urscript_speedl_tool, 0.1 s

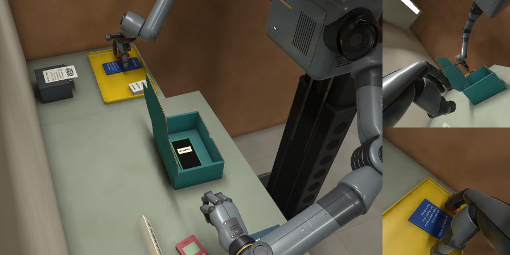R -232 921 1316, -1 100 -7, -40 6 91, 88, tips 16 -6 123, 28 99 125, 6 99 125, -13 40 67. L 98 823 544, -34 71 62, 34 71 -62, 30, tips 17 -24 124, 26 -70 125, 6 -70 125, -13 -40 67. Base. Camera 979, 4 70 71, 100 -5 0

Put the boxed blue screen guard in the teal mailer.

speedl(in_tool([-0.012, 0.007, -0.010, -0.01, -0.11, 0.00]), a=5) # right
rq_move(18) # right
set_thumb([0.000, 0.000, 0.000]) # right
set_index([0.000, 0.000, 0.000]) # right
set_middle([0.000, 0.000, 0.000]) # right
set_ring([0.000, 0.000, 0.000]) # right
speedl(in_tool([0.000, 0.000, 0.000, 0.00, 0.00, 0.00]), a=5) # left
rq_move(176) # left
set_thumb([0.000, 0.000, 0.000]) # left
set_index([0.000, 0.000, 0.000]) # left
set_middle([0.000, 0.000, 0.000]) # left
set_ring([0.000, 0.000, 0.000]) # left
set_base([0.000, 0.000, 0.00])
